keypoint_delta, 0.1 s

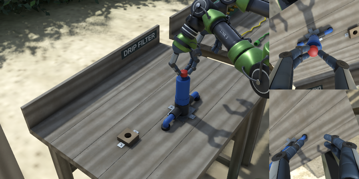R 272 652 1120, 0 100 0, 95 0 32, 54, tips 0 -36 146, 12 34 147, -12 35 147. L 148 635 954, 0 100 0, -94 0 -33, 20, tips 0 18 145, 12 -19 146, -12 -19 146. Camera 847, -3 60 80, 100 6 0

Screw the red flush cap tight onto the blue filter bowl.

R500500500496500498504500501t500500500i500500500m500500500 L500508500514499505485499495t500489496i500510496m500508497
